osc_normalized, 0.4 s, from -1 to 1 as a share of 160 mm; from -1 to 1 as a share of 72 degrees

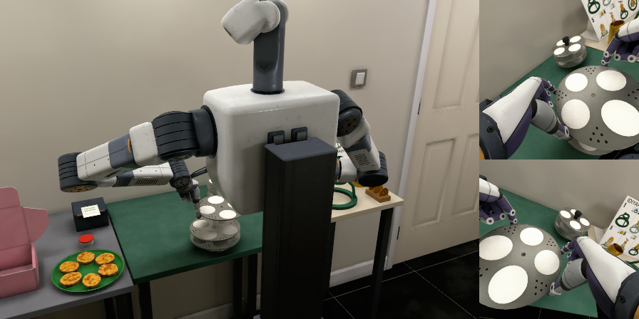R 423 -114 148, 5 26 -96, 98 -17 1, 54, tips 9 -1 125, 15 92 127, 6 45 63, -10 43 56, -22 42 51. L 460 39 147, -7 -26 -96, -95 31 -1, 59, tips 9 7 124, 14 -92 125, 7 -43 71, -10 -41 63, -21 -39 57. Base. Camera -887 499 937, 84 -38 -39, -41 -91 1

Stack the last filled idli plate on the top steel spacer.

[0.003, 0.143, -0.097, -0.004, 0.001, 0.026, 0.18, 0.000, 0.000, 0.000, 0.000, 0.000, 0.000, 0.000, 0.000, 0.000, 0.000, 0.000, 0.000, 0.000, 0.000, 0.000, -0.030, 0.152, -0.096, 0.004, -0.002, 0.021, 0.07, 0.003, -0.014, 0.002, 0.006, 0.014, 0.002, 0.000, 0.000, 0.007, 0.000, 0.000, 0.000, 0.000, 0.000, 0.000, 0.000, 0.000, 0.000]
